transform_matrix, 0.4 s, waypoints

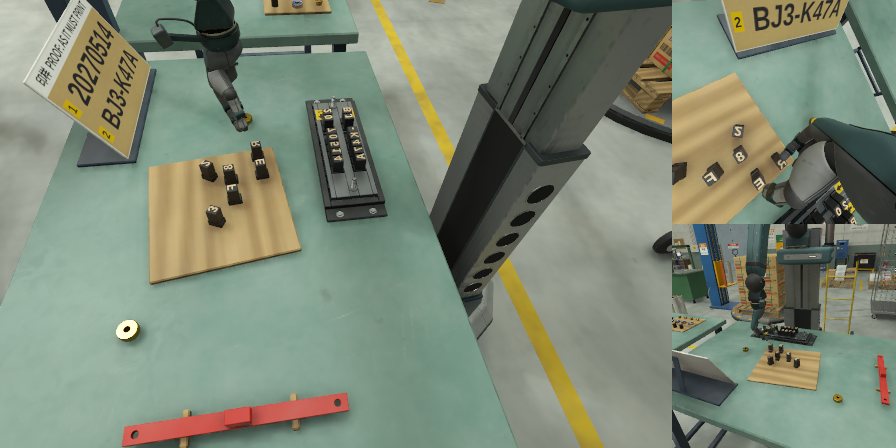R 523 -24 111, -21 59 -78, 15 -77 -62, 24, tips 15 20 125, 15 74 125, 6 43 74. Base. Camera 508 550 555, -18 -57 -80, -97 25 4
matrix: 0.965 0.154 -0.210 0.523 0.251 -0.767 0.590 -0.024 -0.071 -0.623 -0.779 0.111; gripper: 0.024; thumb: 0.015 0.020 0.125; index: 0.015 0.074 0.125; middle: 0.006 0.043 0.074
base: 0.000 0.000 0.000

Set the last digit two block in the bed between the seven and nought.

matrix: 0.714 0.549 -0.434 0.586 0.700 -0.572 0.428 -0.008 -0.013 -0.610 -0.793 0.110
